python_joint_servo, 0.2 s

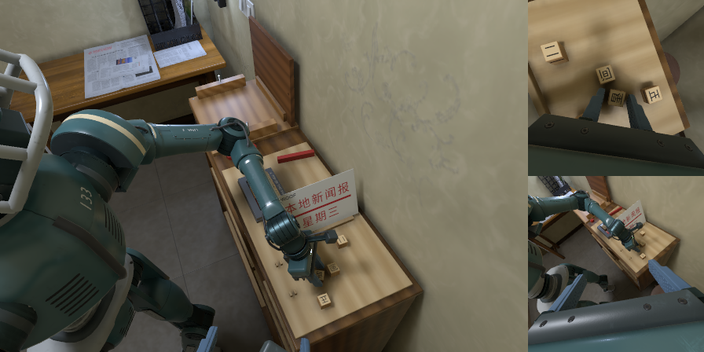R joints 71 42 -41 101 -65 89 -28, 429 -96 1230, -10 76 -64, 99 5 -10, 110. L joints 54 44 -77 103 -138 71 61, 501 183 876, 40 -1 -92, -3 -100 0, 40. Torso joints 470. Base. Camera 497 -215 1697, -18 65 -74, 98 17 -8
right.servo_j([1.242, 0.726, -0.710, 1.765, -1.129, 1.556, -0.492])
right.gripper.move(0.110)
left.servo_j([0.943, 0.761, -1.344, 1.800, -2.417, 1.241, 1.062])
left.gripper.move(0.040)
torso.move(0.470)
base.move(0.000, 0.000, 0.000)

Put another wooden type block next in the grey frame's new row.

left.gripper.move(0.000)
